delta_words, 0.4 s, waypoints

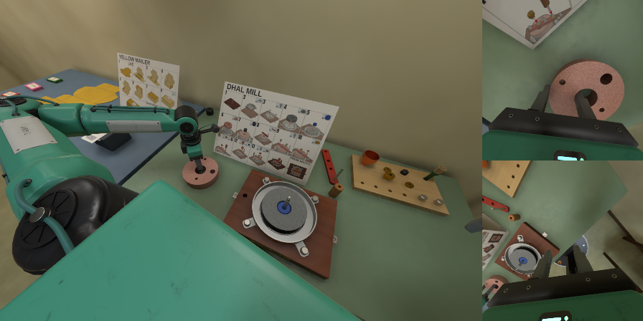R 367 246 56, 0 100 0, 45 0 -89, 44. L -175 515 427, 0 100 0, 28 0 -96, 50. Base. Camera 547, 0 76 65, 100 0 0

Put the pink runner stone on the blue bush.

R right 0 L right 27 up 46 near 22 ccw 8 close 10 B500500500
